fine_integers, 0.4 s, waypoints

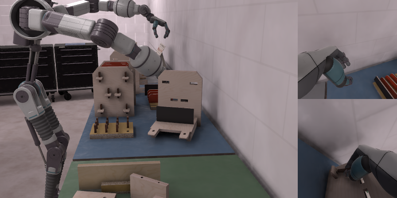R 886 -470 103, 4 -69 -72, 83 -38 42, 0, tips 21 47 153, 24 71 154, 9 56 79. L 811 356 416, -1 -47 -88, -100 2 -1, 42, tips 21 -27 153, 34 -89 154, 9 -89 154. Base. Camera 555 -2007 565, 6 96 -26, 100 -7 -1
88615,-47035,10260,21256,11458,-4091,0,2124,4691,15278,2432,7084,15424,866,5591,7904,81137,35579,41580,19229,-19717,4877,4192,2094,-2655,15330,3384,-8897,15441,948,-8877,15410,0,0,0

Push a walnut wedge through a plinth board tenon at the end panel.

88216,-47007,9860,21304,11807,-4848,0,2420,6023,14806,2632,5677,14929,864,5600,7906,81186,35519,41532,19226,-19716,4879,4141,2114,-2664,15332,3381,-8903,15439,965,-8856,15482,4,-25,1
